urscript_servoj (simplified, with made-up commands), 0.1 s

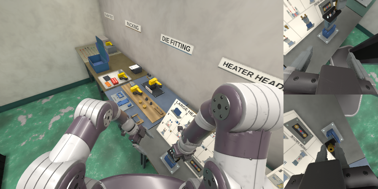R joints 1 5 19 148 7 7 161, 247 -188 170, 2 1 -100, -21 98 1, 24. L joints -14 7 66 82 58 54 -148, 316 -32 151, -29 -63 -72, -91 42 0, 94. Torso joints 745. Base. Camera 24 1 825, 73 1 -69, 1 -100 0
right: servoj([0.0095, 0.0881, 0.3299, 2.5833, 0.1176, 0.1233, 2.8032])
right: rq_move(190)
left: servoj([-0.2435, 0.1154, 1.1477, 1.4253, 1.0092, 0.9385, -2.5792])
left: rq_move(0)
set_torso([0.745])
set_base([0.000, 0.000, 0.0000])

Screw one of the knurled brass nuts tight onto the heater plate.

right: servoj([0.0036, 0.0893, 0.3382, 2.5816, 0.1158, 0.1147, 2.8981])
right: rq_move(171)
set_base([0.000, 0.000, 0.0001])
